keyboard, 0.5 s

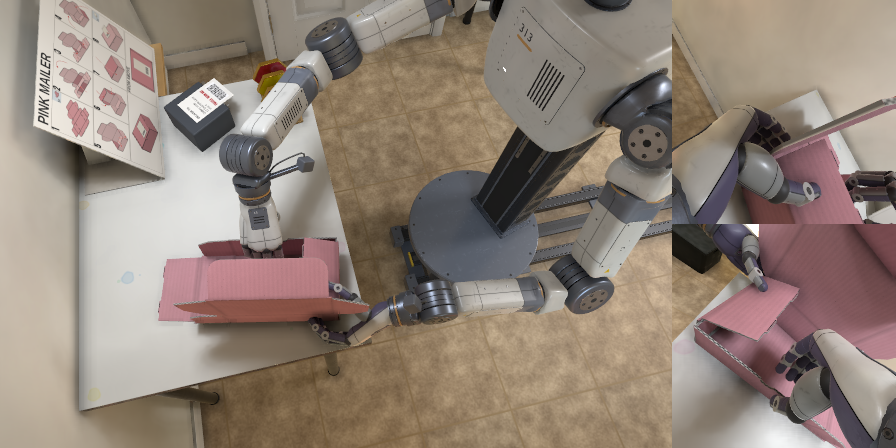R -142 882 340, -1 100 5, 14 5 -99, 26, tips 11 20 124, 20 63 125, 2 60 123, -12 60 121, -29 64 110. L -46 894 207, -87 14 46, 41 -29 86, 61, tips 31 3 123, 21 -74 126, 3 -72 126, -12 -72 122, -28 -95 107. Camera 1761, -2 92 40, 100 2 0

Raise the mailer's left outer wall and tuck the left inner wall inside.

R> d39 r52 s7 k8 e29 j3 z21 thumb 2 6 1 index 1 3 0 middle 2 8 1 ring 0 7 0 little 1 4 -1 L> x15
